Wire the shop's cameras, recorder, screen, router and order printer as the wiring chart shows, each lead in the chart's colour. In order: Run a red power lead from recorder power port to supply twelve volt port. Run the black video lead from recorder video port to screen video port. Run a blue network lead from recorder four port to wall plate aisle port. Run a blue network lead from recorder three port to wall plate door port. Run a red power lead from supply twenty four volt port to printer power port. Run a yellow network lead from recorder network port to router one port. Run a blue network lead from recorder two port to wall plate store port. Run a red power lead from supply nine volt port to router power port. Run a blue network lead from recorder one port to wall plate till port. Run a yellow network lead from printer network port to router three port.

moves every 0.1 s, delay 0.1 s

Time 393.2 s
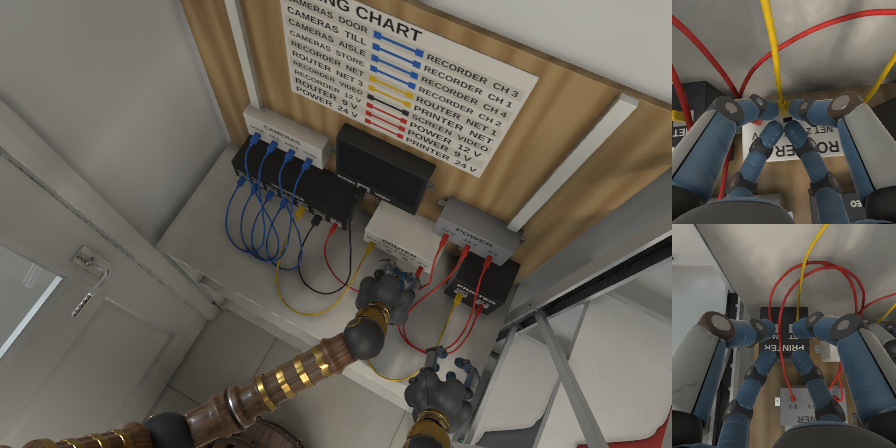C569 R562782275533572562461451578034t500473679i526500679m499527679r473501680e482765150 L538795329533571563410544497015t500521678i519498679m500486675r486500675e423753236

L503497511496499498500
L503498508
L502498506
L501499504
L500499504
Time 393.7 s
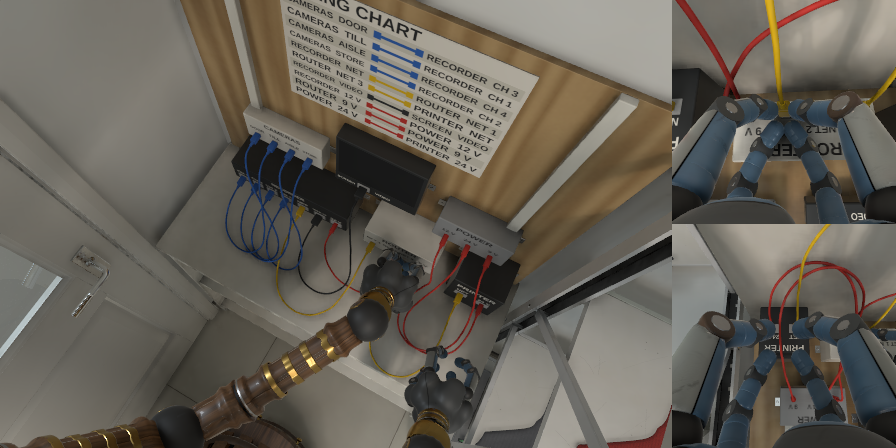C569 R562782275533572562461451578034t500473679i526500679m499527679r473501680e482764150 L541794334534573559412547493014t500520678i520498679m500486675r487500675e427749238

L500498504
L500498502
Li492506496m500501499r501500500
Lt499493497i490506495m500503499r503500499
Lt499492496i488506494m500504498r505500498
Lt499489494i483507490m500508495r508500495
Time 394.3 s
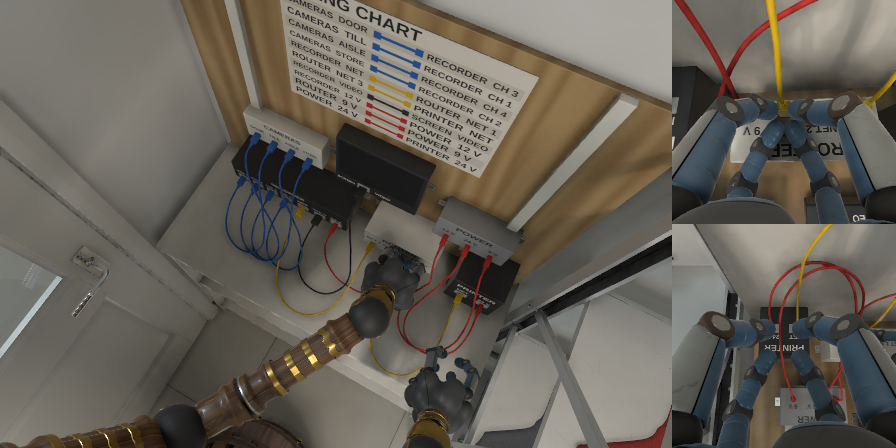C569 R562782275533572562461451578034t500473679i526500679m499527679r473501680e482764150 L541794335534573559412546493013t500520678i520498679m500487675r487500675e428749239

Lt499483490i473507483m500516489r516499489
Lt499479487i467507478m499521485r521499485
L500498502t499480487i468509478
L501498504t499480487
Lt499480488
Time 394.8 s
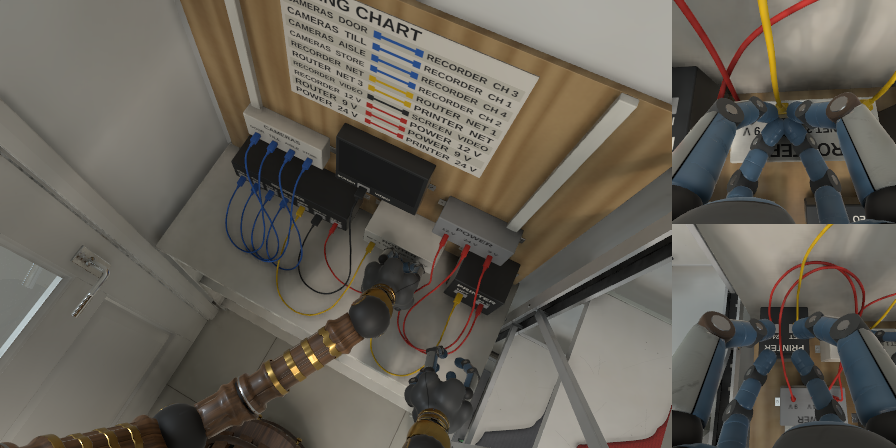C569 R562782275533572562461451578034t500473679i526500679m499527679r473501680e482764150 L541794336534573559412546493005t500517676i518496678m503493671r494504671e429749239

hold
hold
hold
L500500503
L501500504
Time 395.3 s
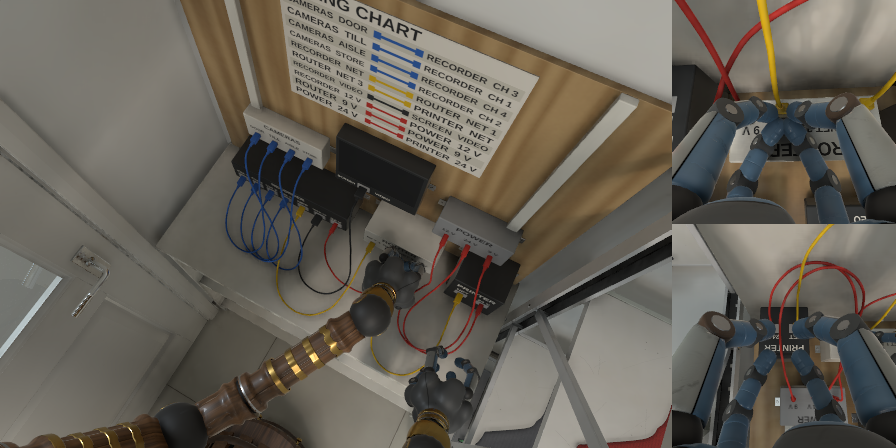C569 R562782275533572562461451578034t500473679i526500679m499527679r473501680e482764150 L542794336534573559412546493004t500517676i518496678m503493671r494504671e429748240

L501500505i468511479
L502501506
L502501507
L502501508
L503502509t500481488i467504477
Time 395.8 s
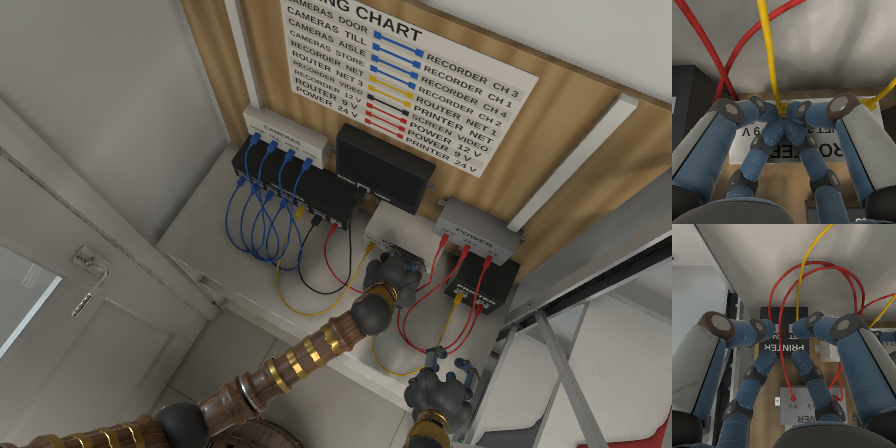C569 R562782275533572562461451578034t500473679i526500679m499527679r473501680e482764150 L542794337534573559412546493004t500518677i518496678m503494671r494504671e430748240

L503502509
hold
hold
L500502503
L499502501t500485491i474503484m497513491r513497491
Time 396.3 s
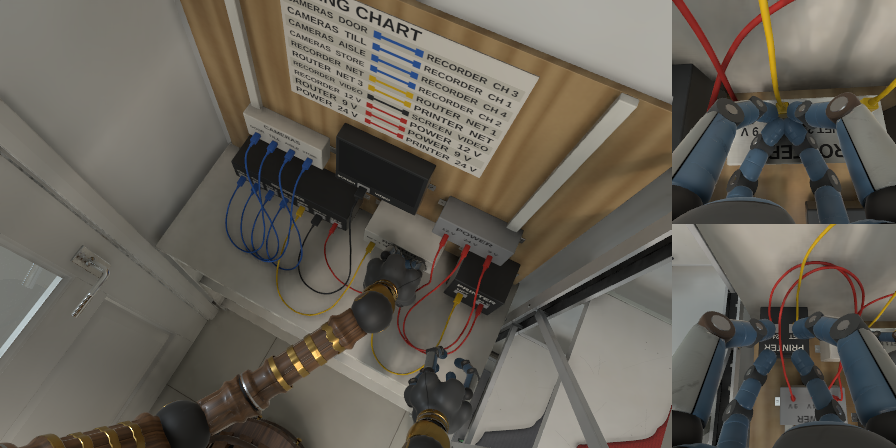C569 R562782275533572562461451578034t500473679i526500679m499527679r473501680e482764150 L543795338534573559412546493004t500518677i518496678m504494671r494504671e431747241

L499501500t500495497i491501495m499505497r505499497
L499501501t500501500i500501500m501500500r499500500
Lt500501500i501501500m500499500r499500500
Lt500502500i501501500m500498500r498500500
Li501501500
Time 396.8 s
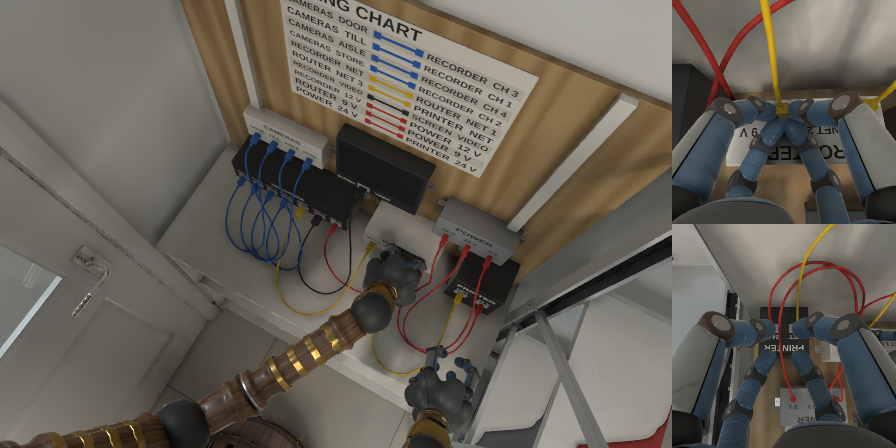C569 R562782275533572562461451578034t500473679i526500679m499527679r473501680e482764150 L543795338534573559412547493008t500520677i520495679m504492671r493505671e430748241

Li501501499
Lr498499500
L498499498t500502500i502501499m500498500r497499500
L495494492500499500500t500503500i503501500r495499501
L490489485499498499500t500503500
L485486478499498499500t500501500i503501500m499496501r495500502
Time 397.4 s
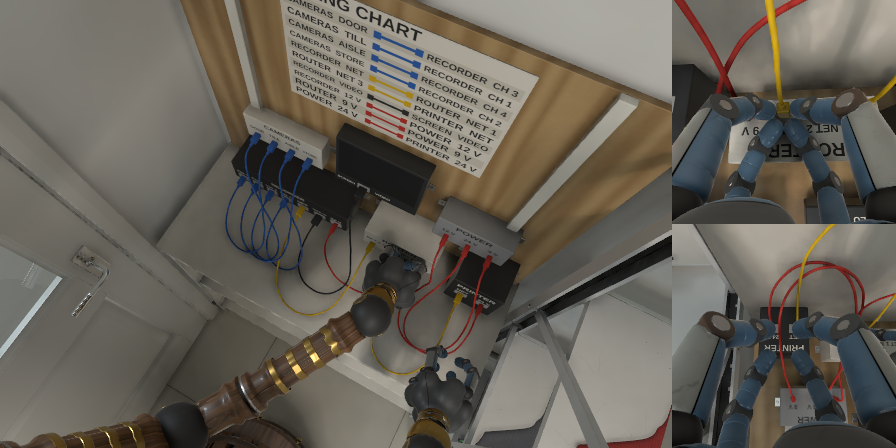C569 R562783275533572562461451578034t500473679i526500679m499527679r473501680e482764150 L541794335534573560412547492014t500523677i523496678m504489671r489504671e429748240

L480485474500498499500t500501501i503502500m498491504r491498504
L475486469500498499500t500502502i503502501m497489506r489497506
L471487466500498500500i502502501m497490505r490497505
L470487465501498500500i501502501m498493504
L470487466t500501500r496499502
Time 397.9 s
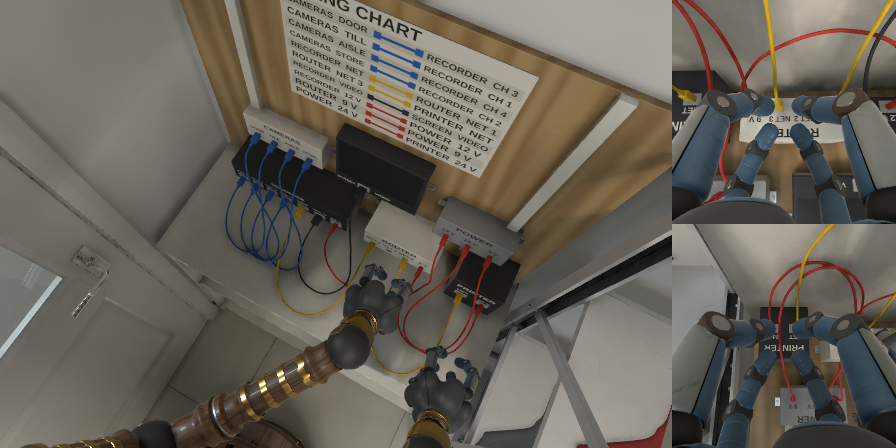C569 R562782275533572562461451578034t500473679i526500679m499527679r473501680e482764150 L529786319533572560413548490029t500526679i526499679m501477677r477501677e416756232

L473488470500499500500m500497501
L477490475500499500500
L482492480500499500500
L487494484500499500500
L492496491
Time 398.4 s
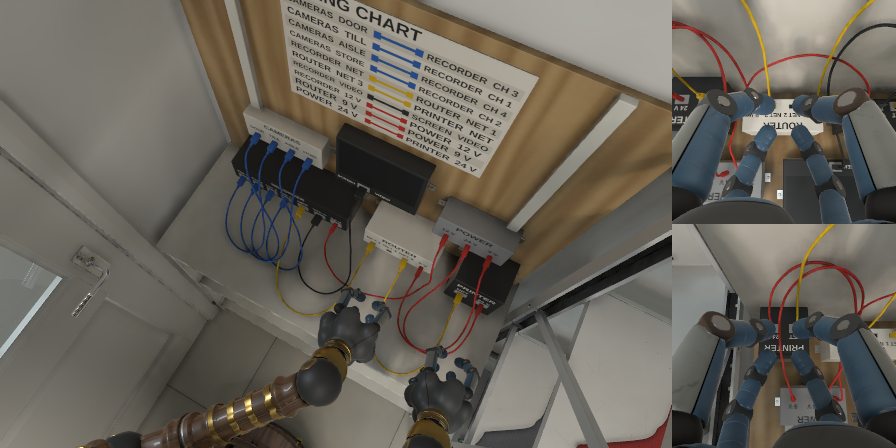C569 R562782275533572562461451578034t500473679i526500679m499527679r473501680e482764150 L517781305533572561414549489033t500527679i527500679m500474679r474500679e401762227

hold
hold
hold
R493491496497501501500 L492492495497500501500
R487482491494501503500 L483485490494500503500
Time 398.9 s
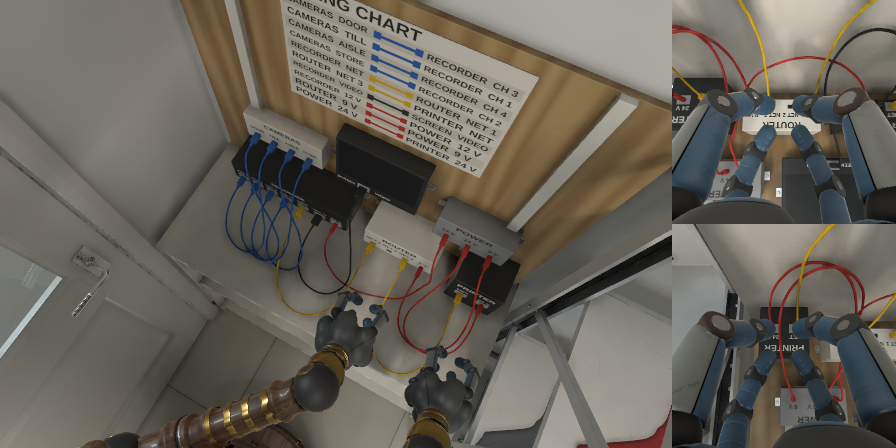C569 R562782274533572561461451578034t500473679i527500679m499527679r473501680e482764150 L516780303532572561413549488033t500527679i527500679m500473679r474500679e400762226

R482475488491500505500 L476479486492500505500
R479472486489500506500 L473475484490500506500
R478471486489500506500 L473473484489500506500
R480472486489500506500 L474475485489499506500
R483477488490500505500 L478479487491499506500
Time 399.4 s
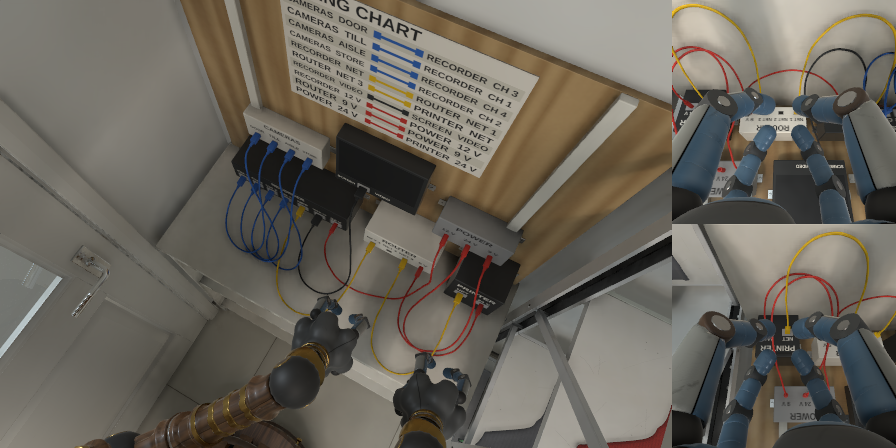C569 R552769267526584548466462586034t500473679i527500679m499527679r473501679e483765159 L502768294526584548410539481034t500527679i527500679m500473679r474500679e401762227

R487483491492500504500 L483484490493500505500
R492490495 L490491494
R496496498498500501500 L496497498498500501500
hold
hold
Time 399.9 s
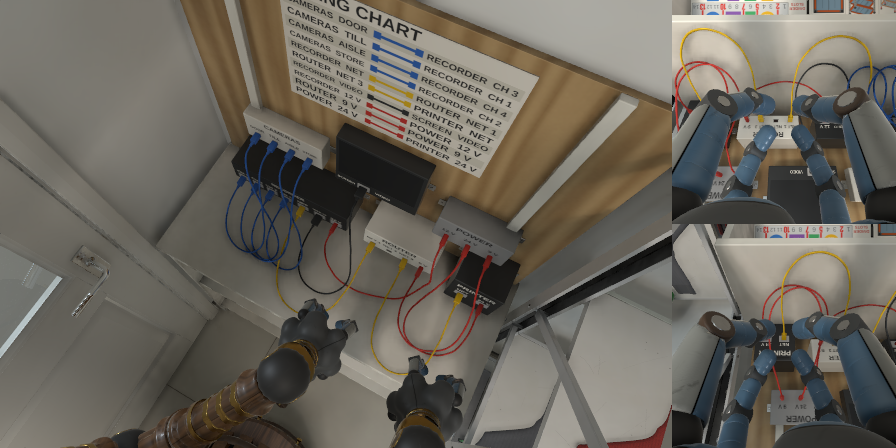C569 R547763264522589540468468589034t500473679i527500679m499527679r473501679e485765169 L497763291522589540408532478034t500527679i527500679m500473679r474500679e404761228

hold
hold
hold
hold
hold
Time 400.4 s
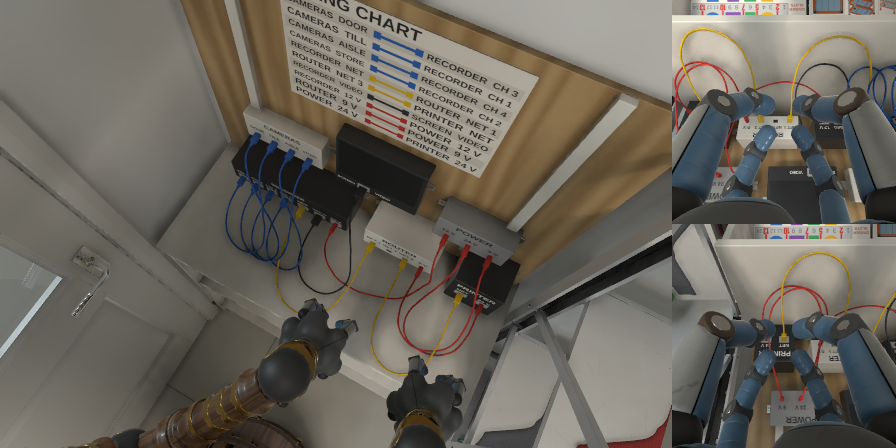C569 R547763264522589540468468589034t500473679i527500679m499527679r473501679e485765169 L497763291521589540408532478034t500527679i527500679m500473679r474500679e404761228

hold
hold
hold
hold
hold
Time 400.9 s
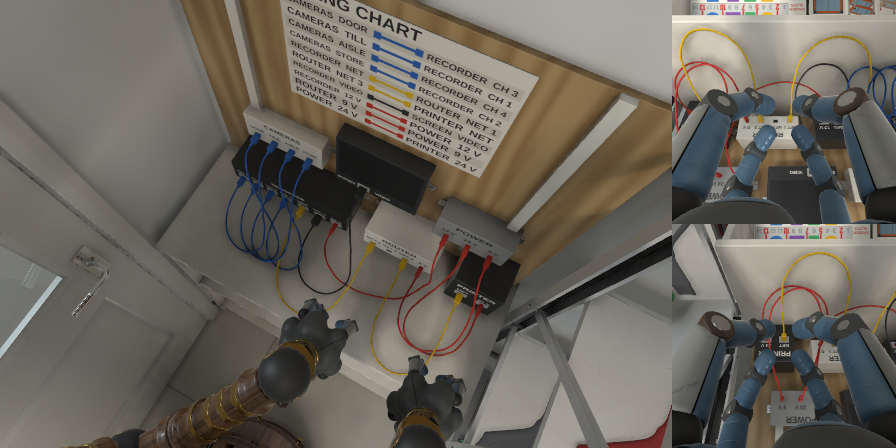C569 R547763264522589540468468589034t500473679i527500679m499527679r473501679e485765169 L497763291521589540408532478034t500527679i527500679m500473679r474500679e404761228

done
